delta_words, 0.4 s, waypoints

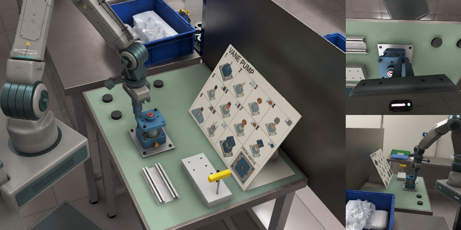R -107 930 1103, 1 100 1, -51 0 86, 9. Base. Camera 1047, 1 65 76, 100 -1 0

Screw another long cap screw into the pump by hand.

R right 0 ccw 44 open 15 B500500500
